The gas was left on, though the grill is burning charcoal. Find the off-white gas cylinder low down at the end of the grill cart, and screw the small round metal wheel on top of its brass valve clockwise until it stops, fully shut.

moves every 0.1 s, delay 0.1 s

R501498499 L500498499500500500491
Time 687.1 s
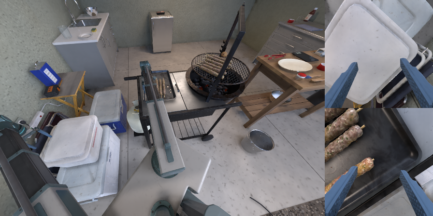C552 R465672442500600500443500418080e470609417 L301672317500600500443500418080e322609303

R509498497500501500500 L503498508501504500500
R521498494500504500500 L508498521502510500500
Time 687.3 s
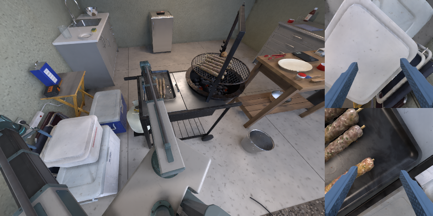C552 R466672442500600500443500418080e470609417 L301672317500600500443500418080e322609303

R538498490500507500500 L516498538503519501500
R552498485500508500500 L523498552504526501500
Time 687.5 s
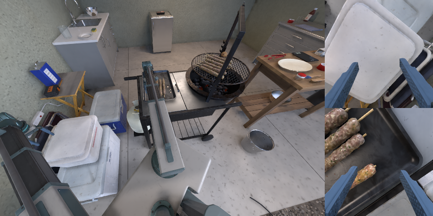C552 R471672440500600500440500420080e474609416 L303672323500600502435501424072e323609306

R559498481500510500500 L528498560504530501500
R558498478500510500500 L531498562505531501500
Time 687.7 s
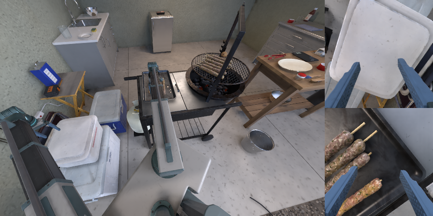C552 R487672436500600500433500426080e489609410 L310672339500600505417503445071e330609320

R555498476500510500500 L533498560505530501500
R553498474500510500500 L535497558505529501500
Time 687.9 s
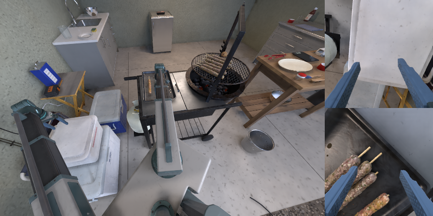C552 R496672432500600500429500430080e494609408 L315672349501600508408504460071e332609325

R550498472500510499500 L538497557505529502500
R548498471500510499500 L540497556505529502500
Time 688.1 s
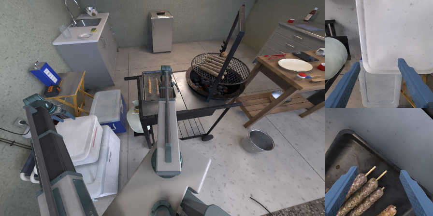C552 R507672426500600500424499435080e503609402 L323672362502599511402504481071e338609335

R546498469500510499500 L542497554505529502500
R544498468500510500500 L544496553506529502500
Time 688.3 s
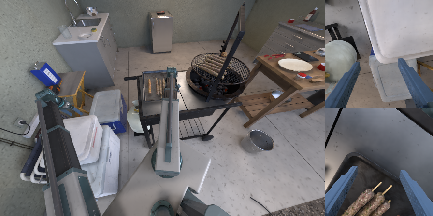C552 R517672420500600500419500441080e512609396 L331672374503599514400502503071e345609344

R541498466500510500500 L545496550506528502500
R538498465500510499500 L547496548505528502500
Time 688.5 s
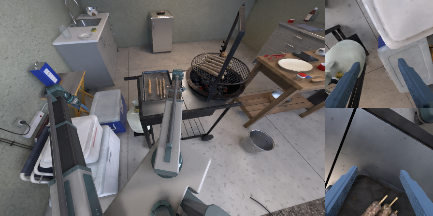C552 R526672413499600500415499448080e519609390 L341671386504598517403500525071e352609353

R536498465500509499500 L549496546505528502500
R534498464500509500500 L551496546506528502500
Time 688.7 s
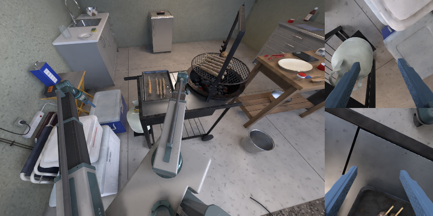C552 R534672405500600500411500454080e526609383 L351671397507598519411497545071e359609361

R531498463500509500500 L552495543506527503500
R529498462500510499500 L554496541506526503500
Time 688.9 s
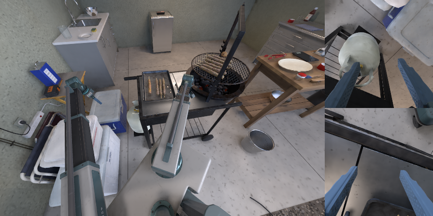C552 R541672398499600500408499460080e532609375 L362671407509597521422494562071e367609369

R527498462500510499500 L556495540507526503500
R524499462499509500500 L557496537507526502500
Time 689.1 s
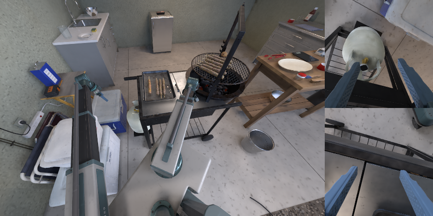C552 R547672390500600500406500467080e536609368 L374670416511597524436489576071e377609377

R522498461499509500500 L558495535506526503500
R520498461500509499500 L559495534507526503500
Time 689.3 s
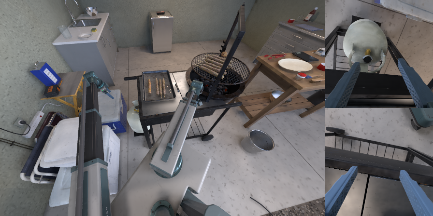C552 R553672379499600500403499475080e541609357 L390670426515595526456483588071e391609386

R516499466500508499500 L552495528506523502500
R511499475500506500500 L540496519505517501500
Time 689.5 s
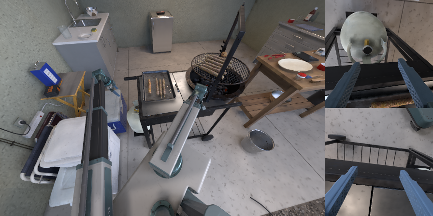C552 R556672373500600500402500480080e542609353 L399669431517595527470479593071e395609389

R506499485 L524497511503510501500
R503498493 L510498504
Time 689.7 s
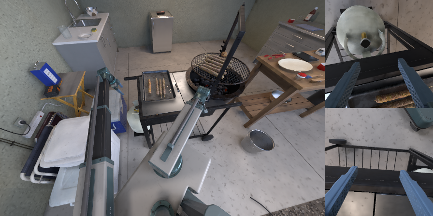C552 R558672369500600500401500484080e544609348 L407669435519594528481476595071e402609393

R501498498499501499500 L501498500
hold
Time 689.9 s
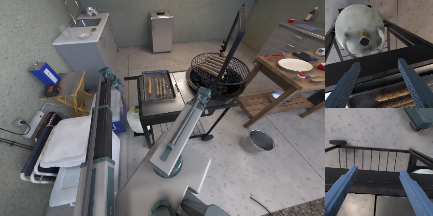C552 R559672368500600500401500484080e544609347 L408669436519594528482475595071e404609394

R499498499500500500500
hold
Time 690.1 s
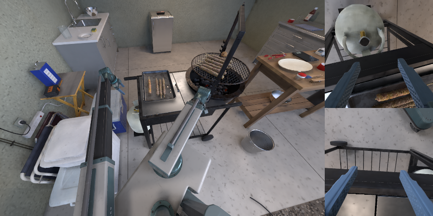C552 R559672368500600499401500485080e544609347 L408669436519594528482475595071e404609394

L500498499
hold
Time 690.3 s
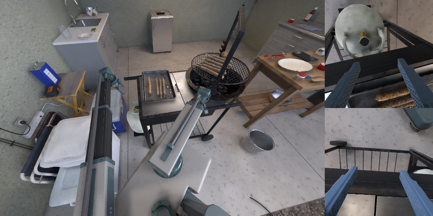C552 R558672368500600500401500485080e544609347 L408669436519594528482475595071e404609394

R500499499
R500501499 L500500499
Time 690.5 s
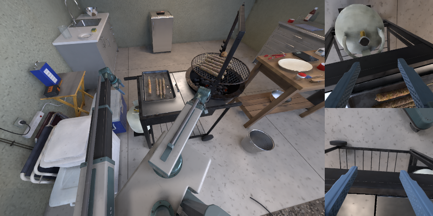C552 R558672368500600500401500485080e544609347 L408669436519594528482475595071e404609394

R500505499e500507500 L500504499e500507500
R500510499e500511500 L500509499e500511500
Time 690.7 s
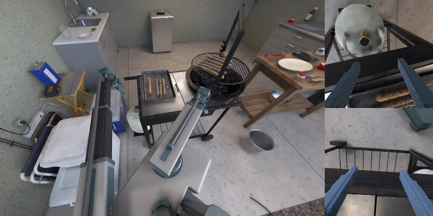C552 R558672368500600500401500485080e544609347 L408669436519594528482475595071e404609394

R500514499e500515500 L500514499e500515500
R500518499e500519500 L500518499e500519500
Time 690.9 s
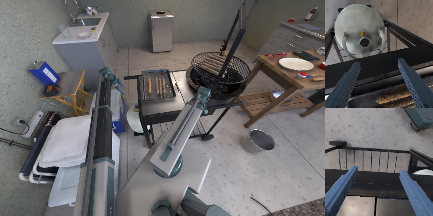C552 R558672368500600500401500485080e544609347 L408669436519594528482475595071e404609394

R500521499e500521500 L500521499e501521501
R500525499e500522500 L500525499e501522502
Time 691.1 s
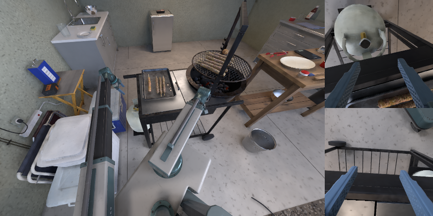C552 R558672368500600500401500485080e544608347 L408669436519594528482475595071e404608394

R500527499e500522500 L500526499e502522503
R500527499e500522500 L500526499e501522502
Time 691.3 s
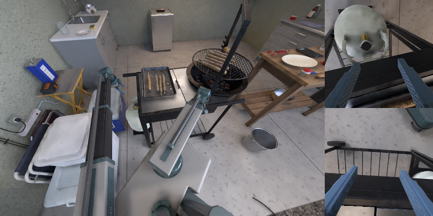C552 R558672368500600500401500485080e544608347 L408669436519594527482476595071e404608394

R500528499e500522500 L500526499e501522501
R500527499e500522500 L500525499e500522500
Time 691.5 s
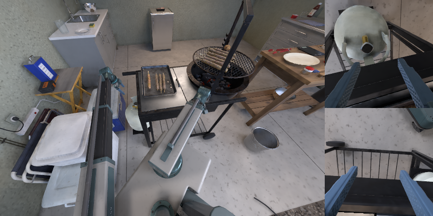C552 R558672368500600500401500485080e544608347 L408669436518595527482476596071e404608395

R500528499e500522500 L500526499e501522500
R500528499e500522500 L500526499e500522500
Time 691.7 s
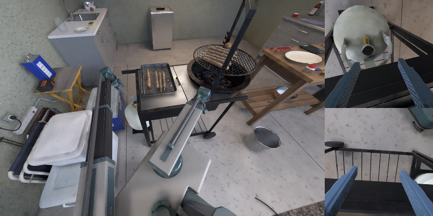C552 R558672368500600500401500485080e544608347 L408669436519595527482476596071e404608395

R500528499e500522500 L500526499e501522500
R500528499e500522500 L500526499e500522500
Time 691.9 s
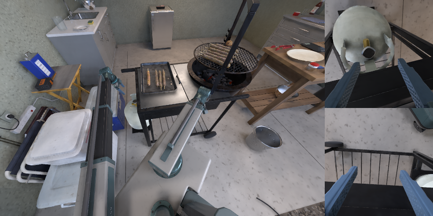C552 R558672368500600500401500485080e544608347 L408669436518595527482476596071e404608395

R500528499e500522500 L500526499e500522500
R500528499e500522500 L500526499e500522500
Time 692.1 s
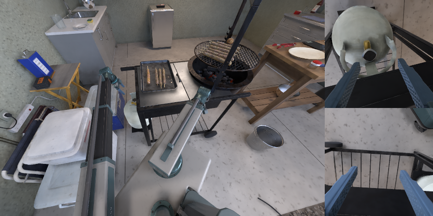C552 R558672368500600500401500485080e544609347 L408669436518595527482476596071e404609395

R500528499e500522500 L500526499e500522500
R500528499e500522500 L500526499e500522500
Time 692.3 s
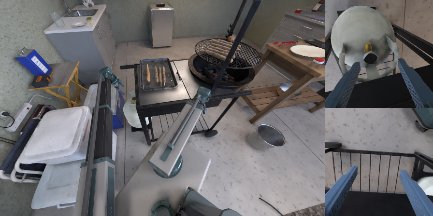C552 R558672368500600500401500485080e544608347 L408669436518595527482476596071e404608395

R500527500e500522501 L500526499e500522500
R500527500e500522501 L500525499e500522500
